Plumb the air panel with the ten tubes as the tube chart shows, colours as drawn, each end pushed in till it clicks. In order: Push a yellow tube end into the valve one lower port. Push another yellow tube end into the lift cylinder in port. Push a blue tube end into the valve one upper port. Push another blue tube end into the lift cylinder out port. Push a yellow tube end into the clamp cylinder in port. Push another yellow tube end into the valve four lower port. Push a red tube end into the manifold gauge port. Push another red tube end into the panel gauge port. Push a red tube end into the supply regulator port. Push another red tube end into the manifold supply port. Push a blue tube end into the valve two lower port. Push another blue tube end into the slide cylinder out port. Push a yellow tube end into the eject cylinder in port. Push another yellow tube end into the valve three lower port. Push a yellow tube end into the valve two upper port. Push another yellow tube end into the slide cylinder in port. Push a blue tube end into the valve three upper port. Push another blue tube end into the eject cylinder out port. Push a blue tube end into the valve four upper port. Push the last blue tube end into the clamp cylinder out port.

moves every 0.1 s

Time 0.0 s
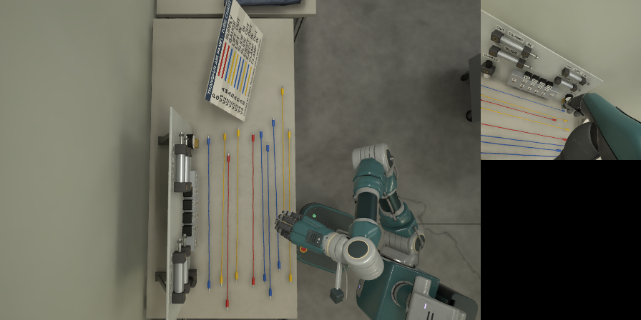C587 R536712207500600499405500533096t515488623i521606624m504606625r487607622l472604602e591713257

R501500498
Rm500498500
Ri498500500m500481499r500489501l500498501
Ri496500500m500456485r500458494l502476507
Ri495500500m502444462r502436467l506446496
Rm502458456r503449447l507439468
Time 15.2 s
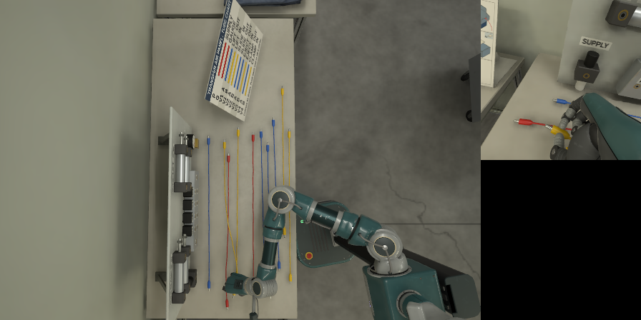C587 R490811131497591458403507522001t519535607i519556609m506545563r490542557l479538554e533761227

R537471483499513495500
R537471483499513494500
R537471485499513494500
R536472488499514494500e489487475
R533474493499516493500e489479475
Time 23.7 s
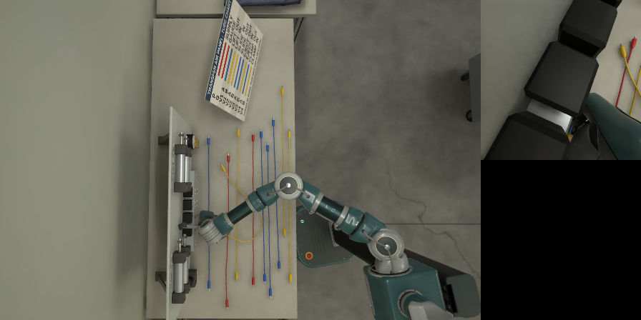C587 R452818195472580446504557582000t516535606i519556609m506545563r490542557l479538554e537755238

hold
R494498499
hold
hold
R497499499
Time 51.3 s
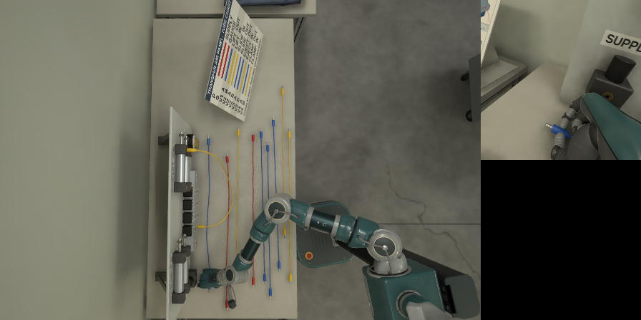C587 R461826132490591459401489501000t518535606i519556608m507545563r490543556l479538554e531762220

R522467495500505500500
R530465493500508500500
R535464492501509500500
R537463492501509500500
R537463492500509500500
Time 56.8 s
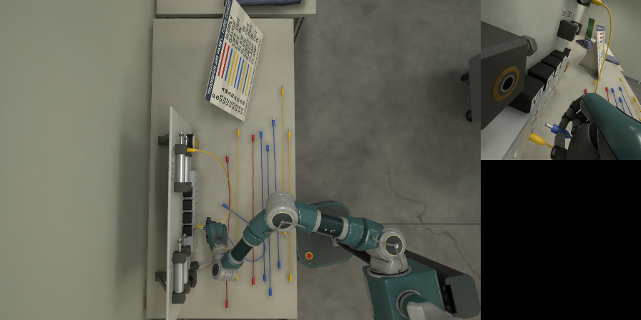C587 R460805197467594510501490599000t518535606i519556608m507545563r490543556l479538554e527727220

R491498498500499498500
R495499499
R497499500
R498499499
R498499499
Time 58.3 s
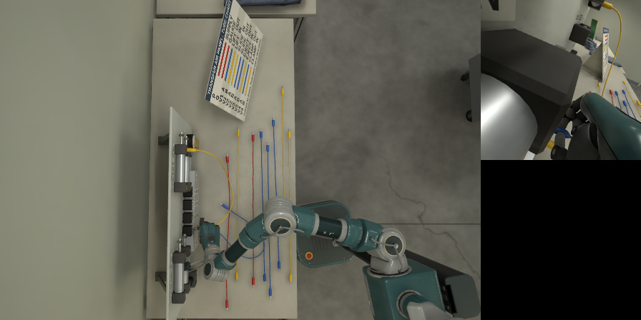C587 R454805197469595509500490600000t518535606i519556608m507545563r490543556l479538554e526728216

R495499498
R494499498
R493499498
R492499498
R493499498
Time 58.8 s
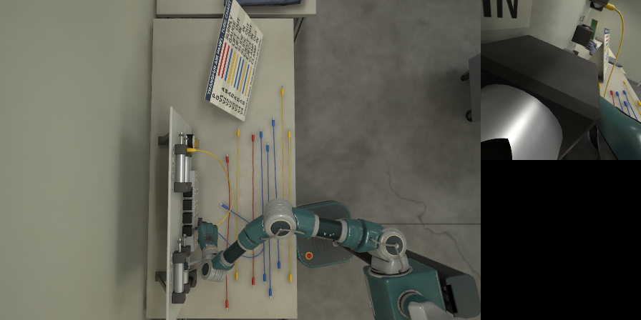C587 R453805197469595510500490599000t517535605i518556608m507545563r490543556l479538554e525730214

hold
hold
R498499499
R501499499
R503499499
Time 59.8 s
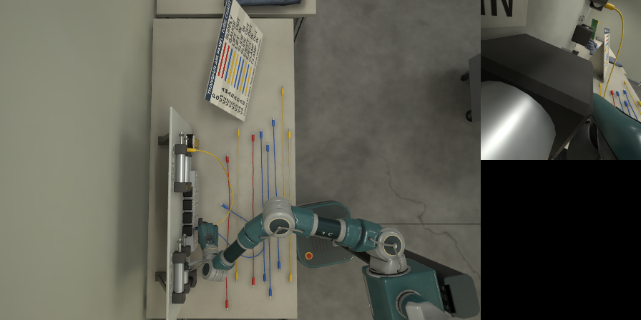C587 R453805197468594509500490600000t519535606i519556608m507545563r490543556l479538554e526729216

R503499498t502516491i504484489l500500501
Rt500506497i501494497l500500501
Rt500499500i500501500l501500500
Rt500499500l501500500
Rt500498500i500502500
R503500499t500497500i500502499
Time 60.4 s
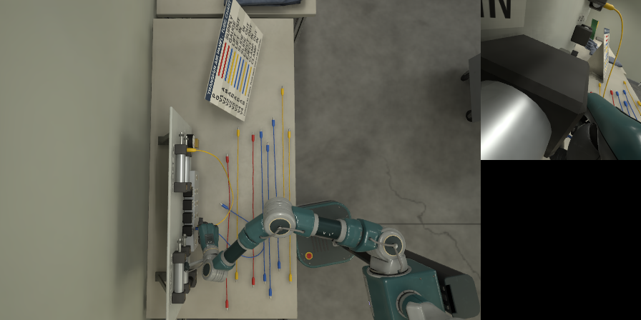C587 R453805197469594509500490600002t519534606i518558609m507545563r489543556l479538554e526729216

R508499500t499494501i499506499m500500502r500499502l500500501
R514498500t499494500i499509499m500499506l500501503
R521496499t499497500i499507500r500498506
R525495498i500502500m500500506r500499504l500501503
R525494497500503501500m499500506l500501503
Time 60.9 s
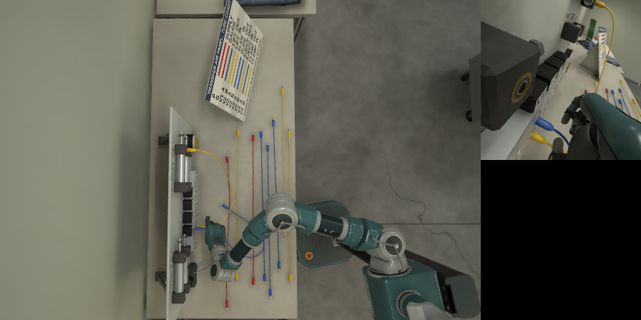C587 R462804196468594509500490600013t518528606i517567608m507544569r490541561l478539557e527726220

R523493496499507501500r500500502l501500502
R523491494498512501500l501500501
R524489493497516502500m500500501r500500502
R524490493497517502500r500500502
R523493497496518502500
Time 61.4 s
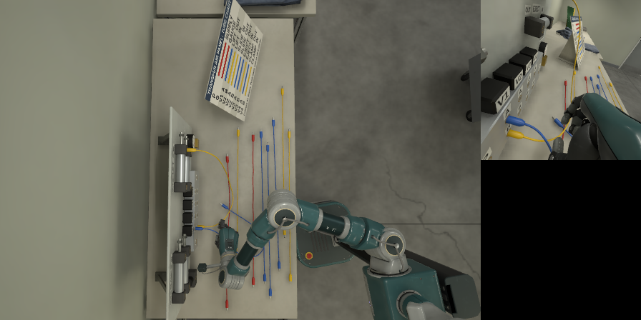C587 R474799194468594513522494597012t518528606i518566608m506543574r490541563l479539559e528724222

R520498504496519503500m500500501r500500502
R518504513497519503500
R515512522498518502500
R512519530498518502500r500499501e505509515
R508523534498518502500e506511516
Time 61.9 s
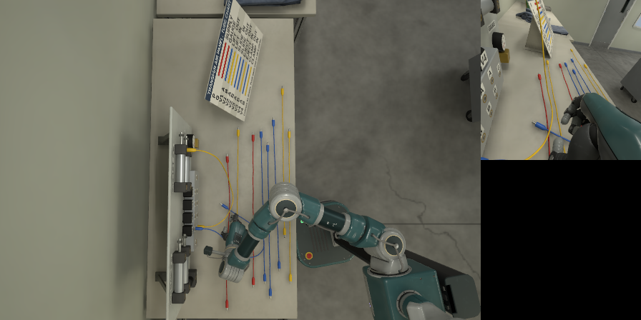C587 R482804203468593519554501584012t518528606i518566608m506543574r490541565l479539559e530727229

R505523532499517503500
R498526526498514504500
R491528517498509505500
R489530506498506505500
R492528499499504504500
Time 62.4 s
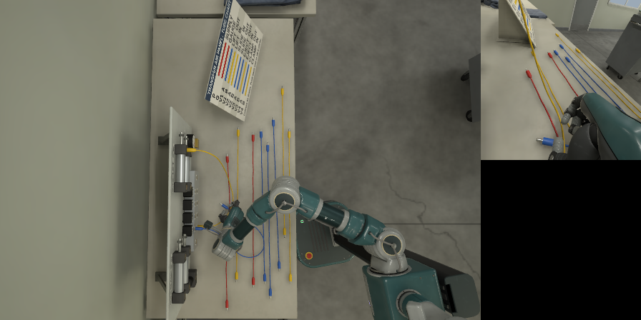C587 R480819215467591523572509569012t518528606i518566608m506543574r490540566l479539559e531736232

R496522497500503502500
R500514498500502501500
R502506499
hold
hold
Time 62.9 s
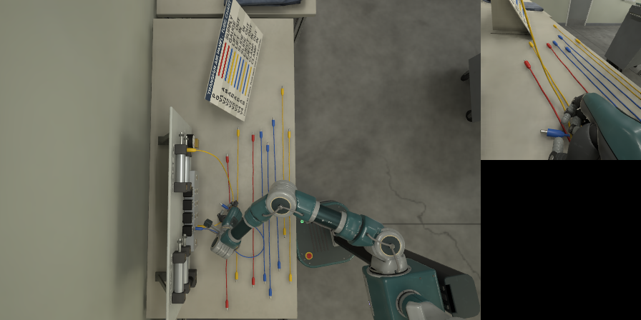C587 R478826215466591524574510567012t518528606i518566608m506543574r490540566l479539559e530740229

hold
R500500499
R500501500500499500500
R500503501
R500504503500498500500
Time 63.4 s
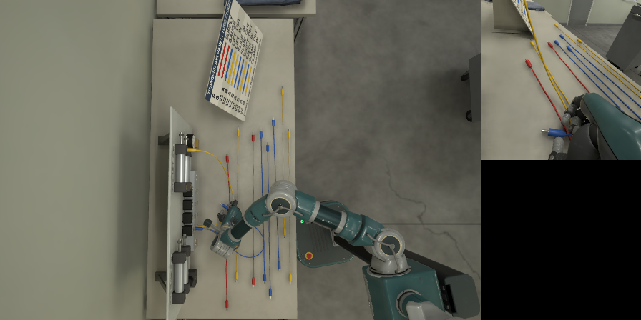C587 R478827215466591523573510568012t518528606i518566608m506543574r490540566l479539559e530741229

R499504503
R500504502500499500500
R500505500
R501505499500499501500
R501505499
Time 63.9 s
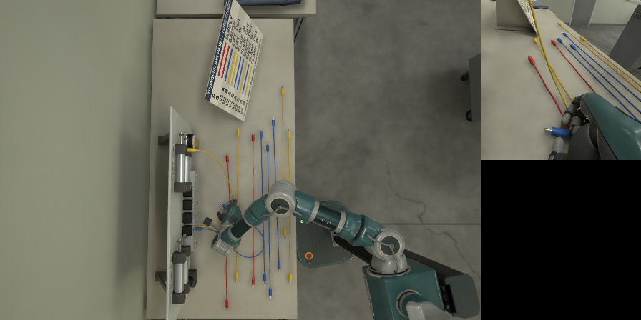C587 R477830216465591522571511569012t518528606i518566608m506543574r490540566l479539559e530742229

R501505500
R501505500
R501505499
R501499499
Ri499500501
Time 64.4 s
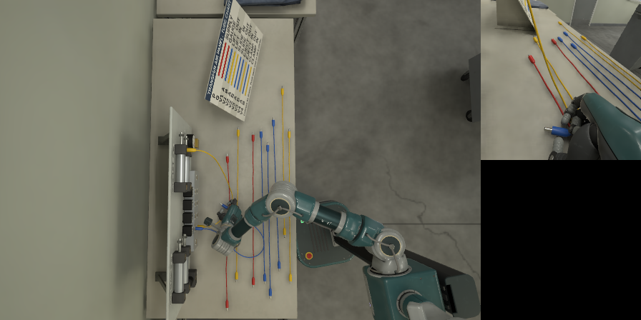C587 R477831216465591522571511569011t518528606i518566607m506543574r490540566l479539559e530743228

hold
hold
hold
hold
Rt500503500i500497500
Rt500505500i501495500
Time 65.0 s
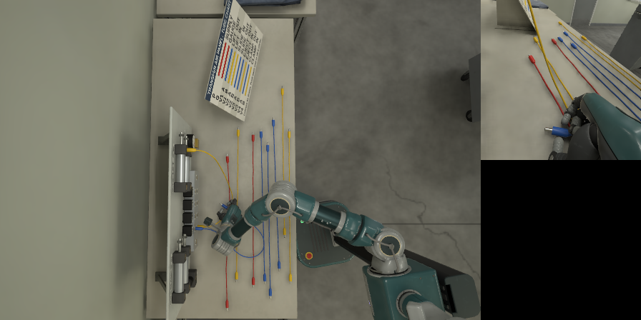C587 R477831216465591522571511569011t518528606i517566608m506543574r490540566l479539559e530743229

R501500499
Ri501495500
Ri500495500
Rt500501500i500495500
Rt500502500i500495500
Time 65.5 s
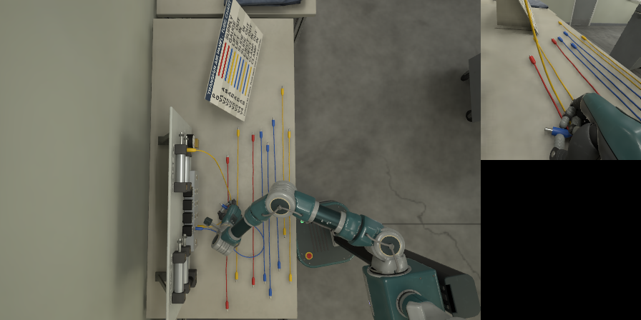C587 R477831216465591522571511569003t518533606i518559608m506543574r490540566l479539559e530743229

Ri501495500
Rt500499500i500499500
Rt501509495i502491495m500500498r500501499l500501499
Rt502518490i503484489m500500497r500500497l501500497
Rt503523486i505479485m500500497
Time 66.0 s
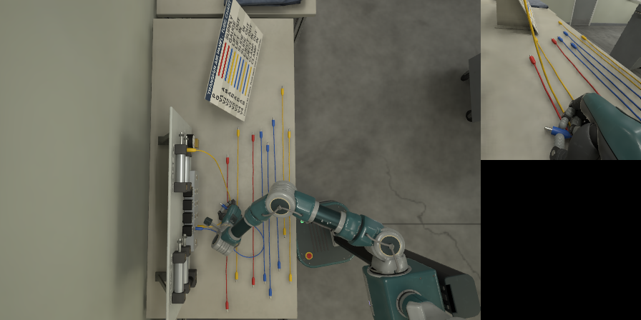C587 R477831216465591522571511569001t518534606i519557608m506543573r490540565l479539558e530743229

R501500500t502523485m500500497r500500497l501500497
Rm500500497r500500497l501500497
R501501499t502524484i505479484m500500497
Rm500500497r500500497l500500498
hold
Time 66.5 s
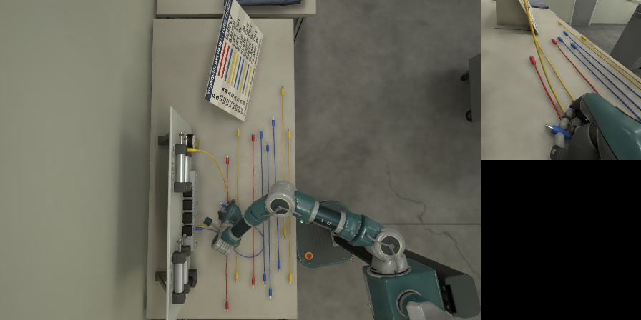C587 R477831216465591522571511569000t518535607i518556608m506543568r490540560l479539554e530743229

Ri505478484m500500497r500501497l500501498
hold
Rm500500497r500501498l500501498
hold
hold
Rm500501499r500501499l502498503
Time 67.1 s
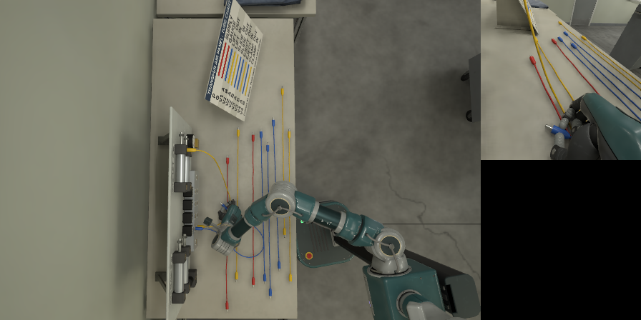C587 R477831216465591522571511569000t518535607i518556609m506543564r490541557l478540551e530743229

hold
hold
Rt502524484
hold
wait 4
R501496500
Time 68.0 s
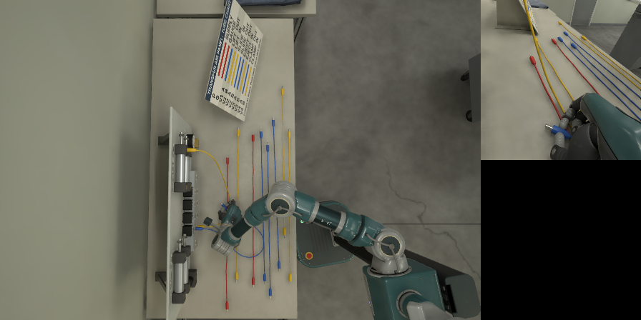C587 R477831216465591522571511569000t518535607i518556609m506544563r490542557l480538554e530743229

R502488500
R503477499500500500500
R505469498500499499500
R505461501500496498500
R504455507499492498500
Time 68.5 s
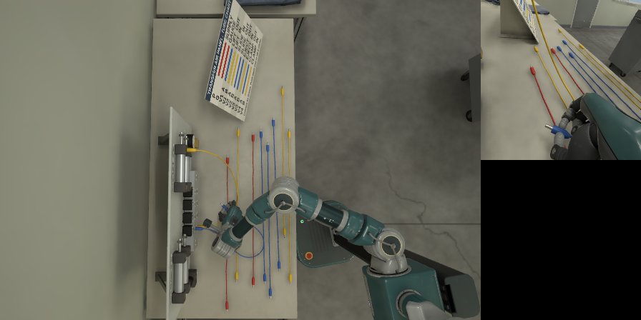C587 R478818216465591521570510571000t518535607i518557609m506544563r490542557l480538554e532736233

R499453513498488499500
R494454518498485500500
R492454520498484501500
R491454520497484501500
R491453519497484501500
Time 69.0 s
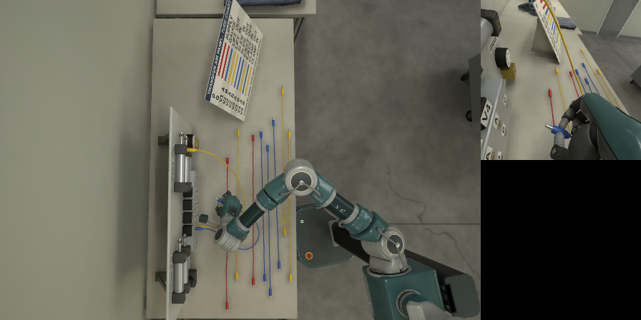C587 R475793225461592506548514587000t518535607i518557609m506544563r490542557l480538554e542724248

R490453519497484500500e521483519
R489453519497484500500
R489454518497484500500
R490456517497485500500
R490458515498485500500
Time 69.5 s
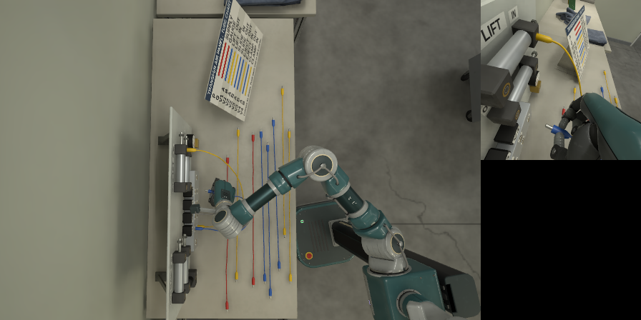C587 R469769235462592489520520596000t518535607i518557609m506544563r490542557l480538554e553717257

R491462511499488500500
R493468508499491500500
R495477504500494501500
R498485502500496501500
R500493500
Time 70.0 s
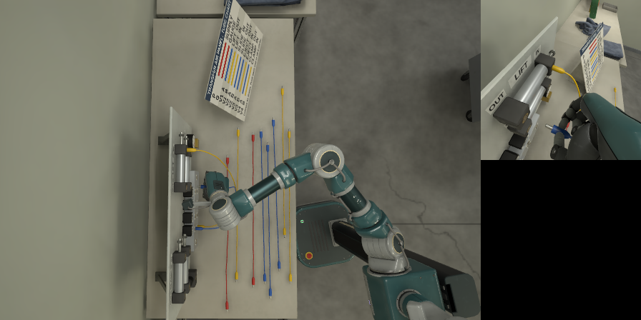C587 R465754239464591481505522597000t518535607i518557609m506544563r490542557l480538554e556714258

R501497500
hold
hold
hold
hold
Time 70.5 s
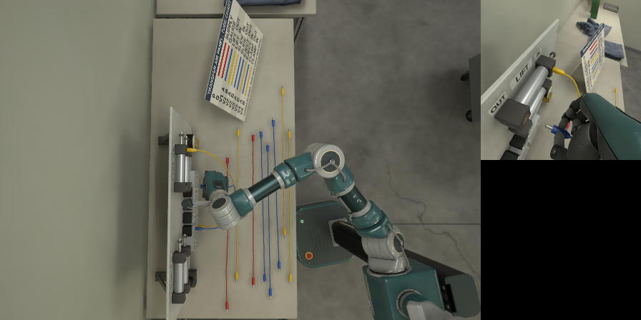C587 R465753239464591481504522597000t518535607i518557609m506544563r490542557l480538554e556714258

R502500499
hold
hold
R502499498
hold
hold
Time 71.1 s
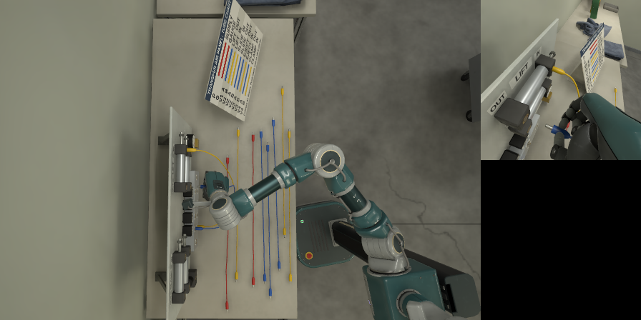C587 R465754239464591481504522597000t518535607i518557609m506544563r490542557l480538554e556714258

R495498499500499499500
R488497498500498499500
R486497497501498499500
R487497497501498500500
R491497498500499500500
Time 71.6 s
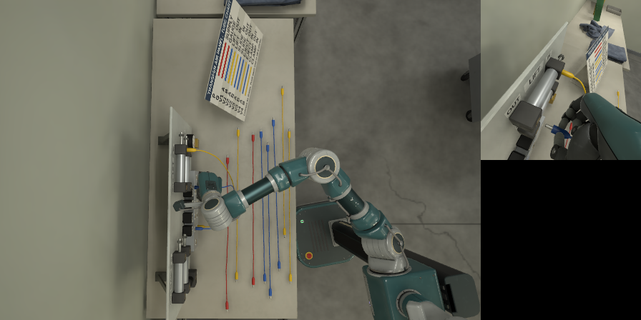C587 R459753238466592481502521598000t518535607i518557609m506544563r490542557l480538554e551712254

R496498500
R498499500
R498499499e498497496
R498499499
R498498498
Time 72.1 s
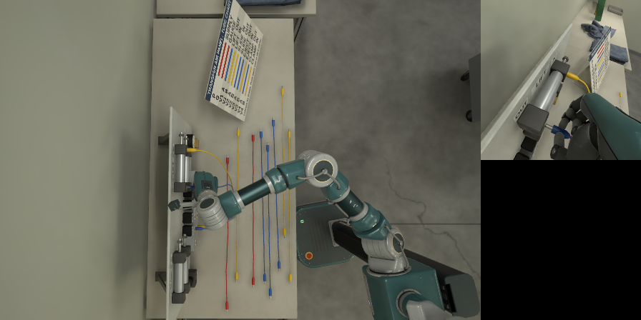C587 R456753239466592480502522598000t518535607i518557609m506544563r490542557l480538554e550711252

R497499499
R497499499
hold
hold
R498499499
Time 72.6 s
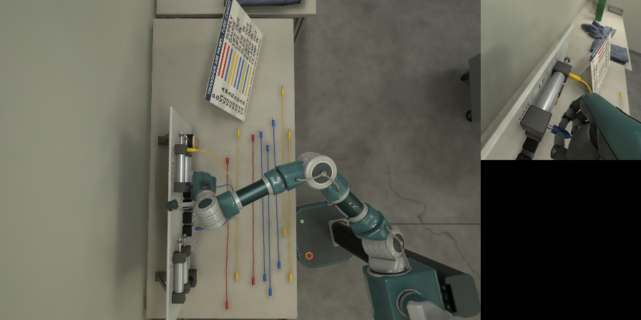C587 R455753239466592480502522598000t518536607i518557609m506544563r490542557l480538554e549711251

R495499498
R494499498
R494499497
R493499497
R492499497
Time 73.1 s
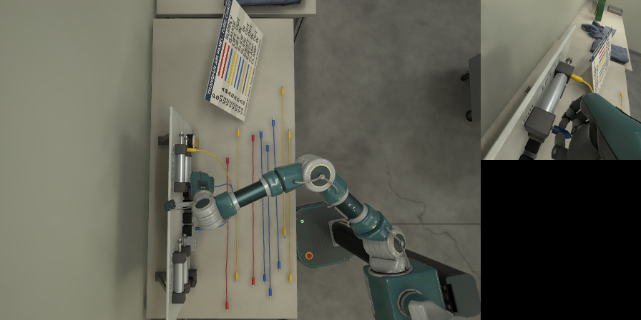C587 R453753239466592480502522598000t517536607i518557610m506544563r490542557l480538554e547711249

R493499497
R495499497
R495499497
hold
hold
R499499498
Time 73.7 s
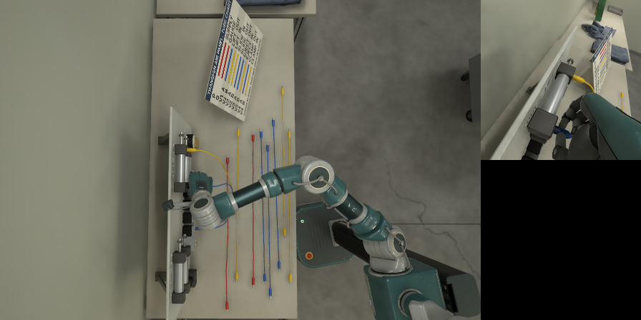C587 R452753239466592480503522598000t516536607i518557610m506544563r490542557l480538554e546711248

R502499498
R504499498
R506499498
hold
R505499497
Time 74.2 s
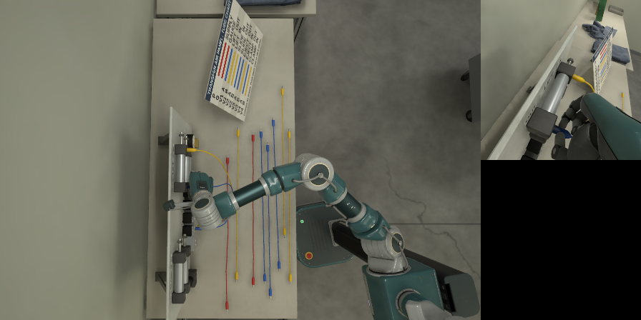C587 R453753238466592480502522598000t517536607i518557610m506544563r490542557l480538554e548711250

hold
hold
hold
Rt501512493i502487492l500499500
R504499498t499500500i500499500l500500501
R503498498t499499500i498500500l500501500
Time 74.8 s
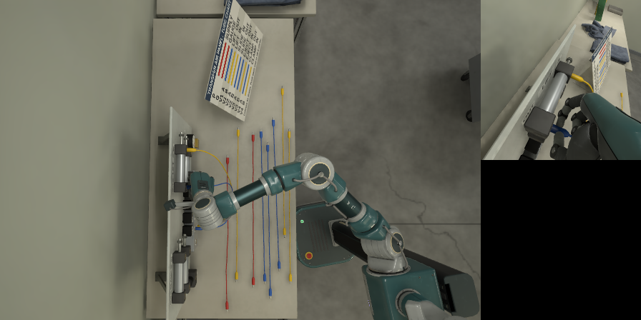C587 R454753239466592480502522598000t519536607i524558611m506544563r490542557l479538554e548711250

Rt499498500i495501499l500501500
Rt500497500i499502499
Rt500497500i499502499
Rt499492500i498509498m500499504r500500503l501500502
Rt499494499i498509497m500500506r500499504l500500502
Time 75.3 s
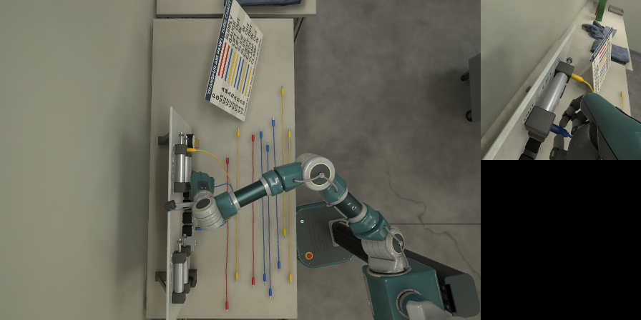C587 R454753238466592480502522598006t518531607i518562609m506544564r490542557l479539554e548711250

Ri499505498m500500506r500497504
Rm500500506r500499506l500500502
Ri500498500m500499505
hold
Rm500500502r500500502l500500502
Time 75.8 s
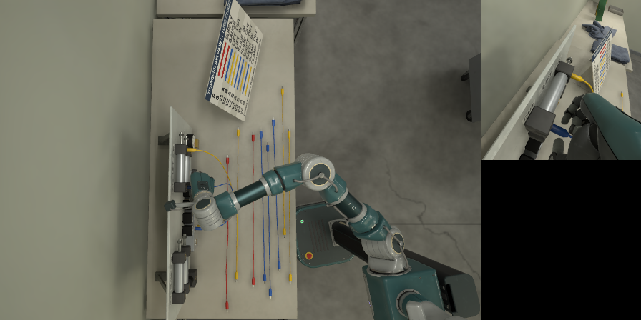C587 R454753238466592480502522598012t517527606i517566608m506543573r491540565l479539558e548711250

Rt500501500
R503496499
R507491500
R513486498500498500500
R519485494501495501500
R526487484501491501500
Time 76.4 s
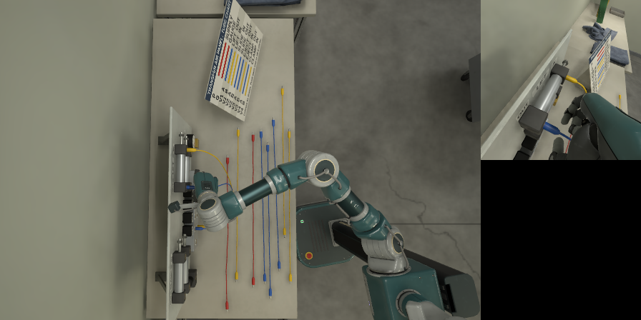C587 R458748238466592480498521598012t517528606i517566608m506543574r491540566l478539559e552710253

R533491472501486501500
R536496463502483501500
R536501459502482501500
R532508457501482501500e511504510
R526515457501482501500e506504506
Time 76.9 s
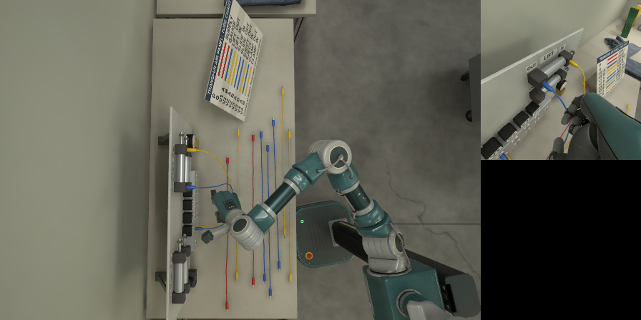C587 R476747219471592473469517594012t517528606i517566608m506543574r491540566l478539559e560712261

R520522458501482501500e502504503
R515527460501481501500
R512530461500481501500
R510533460499481502500
R509536460500482502500
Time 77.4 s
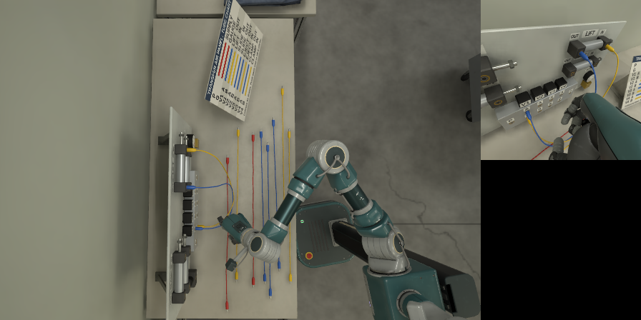C587 R484762197479591466439515578012t517528606i517566608m506543574r491540566l478539559e558715261

R507537460500483502500
R506538460500483502500
R506538460500483502500e483506487
R506538460500483502500
R506538460500484502500
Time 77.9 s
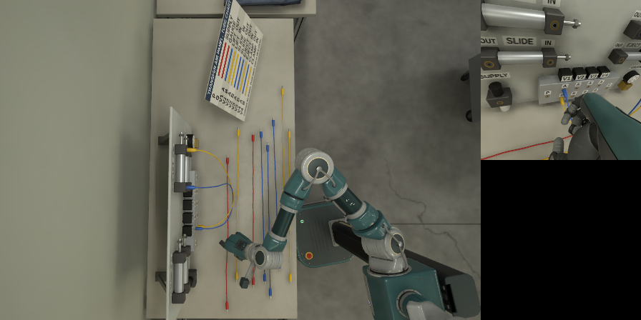C587 R487783176487591461417512555012t517528606i517566608m506543574r491540566l478539559e549719254

R506538461499484502500
R506538461499483502500
R505538461500483502500
R505538460500484503500e479517475
R505538462500484503500
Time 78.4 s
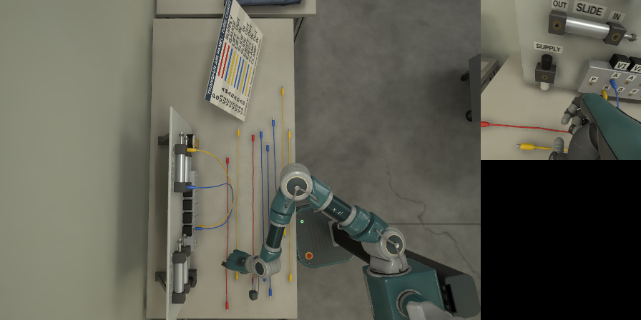C587 R490804154497591459404509527012t517528606i517566608m506543574r491540566l478539559e537728241

R505537464500484502500
R504535472500486502500
R502533482500489502500
R501528491500492501500
R501520497500495501500
